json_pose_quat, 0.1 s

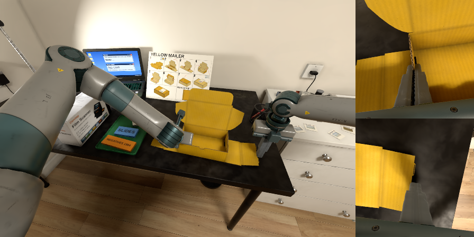R 599 -247 26, 1 -2 -100, -5 -100 2, 0. L 626 103 19, 66 -3 -75, -4 -100 0, 2. Base. Head 12 40. Camera 133 15 560, 75 16 -64, 21 -98 0
{"right": {"position": [0.599, -0.247, 0.026], "rotation": [0.009, 1.000, -0.024, 0.003], "gripper": 0.000}, "left": {"position": [0.626, 0.103, 0.019], "rotation": [0.007, 0.936, -0.018, 0.352], "gripper": 0.002}, "base": [0.000, 0.000, 0.000], "head": [0.210, 0.697]}

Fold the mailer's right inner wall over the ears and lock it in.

{"right": {"position": [0.600, -0.231, 0.045], "rotation": [-0.001, 1.000, -0.023, 0.002], "gripper": 0.003}, "left": {"position": [0.627, 0.103, 0.000], "rotation": [0.005, 0.939, -0.014, 0.343], "gripper": 0.000}, "head": [0.208, 0.697]}
